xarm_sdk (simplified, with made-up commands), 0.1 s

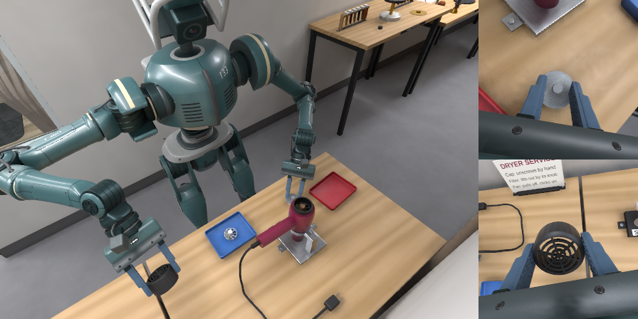R 472 -340 238, 64 10 -76, 14 -99 -2, 59. L 374 142 24, 37 -50 -78, -80 -60 0, 30. Base. Camera 765 -289 812, -60 35 -72, 56 82 -7
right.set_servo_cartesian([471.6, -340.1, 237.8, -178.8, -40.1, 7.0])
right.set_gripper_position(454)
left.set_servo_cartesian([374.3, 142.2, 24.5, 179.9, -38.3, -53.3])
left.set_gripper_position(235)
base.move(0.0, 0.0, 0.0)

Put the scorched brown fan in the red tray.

right.set_servo_cartesian([471.8, -340.1, 238.0, -178.8, -40.1, 7.0])
right.set_gripper_position(378)
left.set_servo_cartesian([374.3, 142.2, 29.8, 179.9, -38.3, -53.3])
base.move(-0.1, 0.1, 0.0)
